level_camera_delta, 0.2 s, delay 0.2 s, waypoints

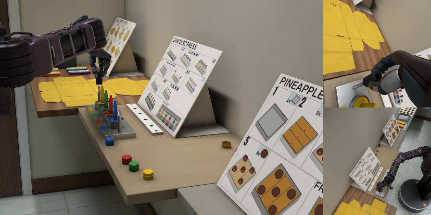R -226 327 1597, 0 100 0, 52 0 85, 16, tips 12 26 104, 20 55 105, 5 54 105, -8 36 47, -18 35 43. Base. Camera 463, 0 27 96, 100 -1 0

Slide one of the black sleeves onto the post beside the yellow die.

R499519498500501500486t502516495i498490497m501493498r500499501l500500500 B500500500
